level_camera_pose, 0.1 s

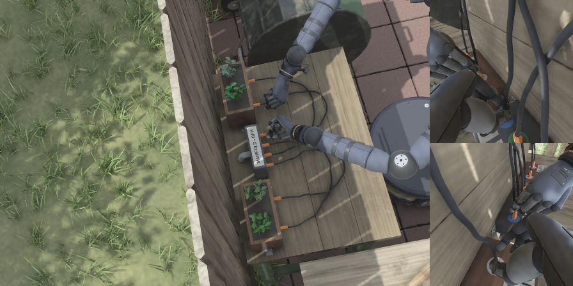R -76 1844 935, -82 56 -14, 19 3 -98, 7, tips 15 31 124, 16 63 126, 6 44 74, -10 40 66, -21 39 59. L -67 1848 801, -86 50 -12, 3 -19 -98, 0, tips 16 -41 124, 19 -54 127, 7 -45 64, -10 -42 57, -22 -41 52. Base. Camera 1894, -14 91 39, 99 15 0
R481961484418556486519503402007t500500500i500500500m500500500r500500500l500500500 L483962450414550488503481402000t500500500i500500500m500500500r500500500l500500500 B500500500

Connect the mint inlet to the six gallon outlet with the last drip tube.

R480962484418556486519503402007i500501499 L481961450413548487503481402000t500484494i501520492m500500501
